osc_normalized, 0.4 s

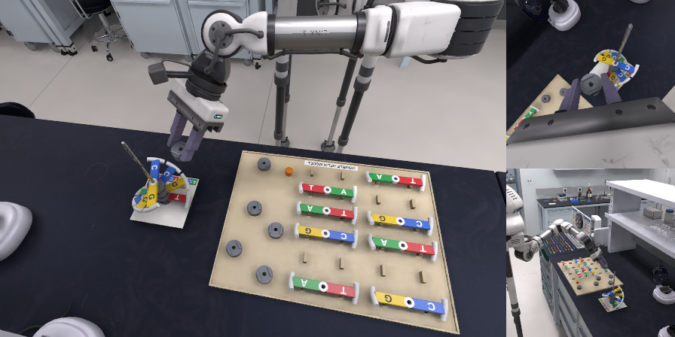R 726 -298 255, 49 -42 -76, -63 -78 1, 38. Base. Camera 1009 -79 668, -52 -14 -84, -17 98 -6

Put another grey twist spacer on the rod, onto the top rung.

[-0.014, -0.363, 0.234, 0.004, -0.006, -0.315, 0.46, 0.000, 0.000, 0.000]
